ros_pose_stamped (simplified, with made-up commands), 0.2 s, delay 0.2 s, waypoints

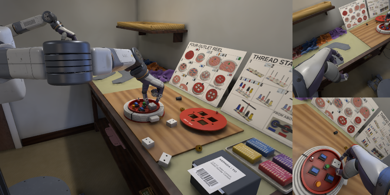R 598 -320 877, -1 1 -100, 100 -10 -1, 19, tips 15 23 124, 15 70 125, 7 43 70, -10 41 60, -22 40 54. L 423 360 1030, -10 -36 -93, -97 23 2, 27, tips 15 -14 124, 21 -77 125, 6 -34 76, -9 -32 67, -20 -34 61. Base. Camera 162 -966 1225, 49 78 -39, 85 -53 0
right_pose: {position: {x: 0.5984, y: -0.3198, z: 0.8767}, orientation: {x: -0.740, y: -0.672, z: 0.000, w: 0.004}}
right_gripper: {position: 0.0188}
right_thumb: {thumb_x: 0.0149, thumb_y: 0.0228, thumb_z: 0.1240}
right_index: {index_x: 0.0152, index_y: 0.0703, index_z: 0.1250}
right_middle: {middle_x: 0.0067, middle_y: 0.0429, middle_z: 0.0696}
right_ring: {ring_x: -0.0097, ring_y: 0.0409, ring_z: 0.0605}
right_little: {little_x: -0.0219, little_y: 0.0402, little_z: 0.0541}
left_pose: {position: {x: 0.4226, y: 0.3599, z: 1.0295}, orientation: {x: 0.611, y: -0.769, z: 0.112, w: 0.155}}
left_gripper: {position: 0.0270}
left_thumb: {thumb_x: 0.0151, thumb_y: -0.0136, thumb_z: 0.1244}
left_index: {index_x: 0.0214, index_y: -0.0770, index_z: 0.1248}
left_middle: {middle_x: 0.0056, middle_y: -0.0342, middle_z: 0.0763}
left_ring: {ring_x: -0.0094, ring_y: -0.0325, ring_z: 0.0667}
left_little: {little_x: -0.0201, little_y: -0.0341, little_z: 0.0611}
base: {forward: 0.0000, left: 0.0000, turn_left: 0.000}

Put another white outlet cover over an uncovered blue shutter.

right_pose: {position: {x: 0.5533, y: -0.3925, z: 0.8891}, orientation: {x: -0.741, y: -0.671, z: 0.000, w: 0.005}}
right_thumb: {thumb_x: 0.0150, thumb_y: 0.0225, thumb_z: 0.1240}
right_index: {index_x: 0.0153, index_y: 0.0691, index_z: 0.1249}
right_middle: {middle_x: 0.0057, middle_y: 0.0433, middle_z: 0.0746}
right_ring: {ring_x: -0.0096, ring_y: 0.0393, ring_z: 0.0647}
right_little: {little_x: -0.0214, little_y: 0.0388, little_z: 0.0593}
left_pose: {position: {x: 0.4226, y: 0.3592, z: 1.0304}, orientation: {x: 0.612, y: -0.768, z: 0.111, w: 0.155}}
left_gripper: {position: 0.0277}
left_thumb: {thumb_x: 0.0143, thumb_y: -0.0138, thumb_z: 0.1244}
left_index: {index_x: 0.0214, index_y: -0.0768, index_z: 0.1248}
left_middle: {middle_x: 0.0056, middle_y: -0.0339, middle_z: 0.0765}
left_ring: {ring_x: -0.0089, ring_y: -0.0319, ring_z: 0.0681}
left_little: {little_x: -0.0188, little_y: -0.0338, little_z: 0.0617}
base: {forward: -0.0007, left: 0.0001, turn_left: 0.000}
